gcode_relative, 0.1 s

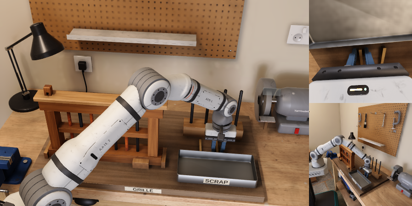R 594 -387 43, 0 0 -100, -23 97 0, 22. Camera -455 -477 1001, 77 26 -58, 32 -95 1

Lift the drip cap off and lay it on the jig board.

G91 G1 X-0.2 Y0.1 Z6.3
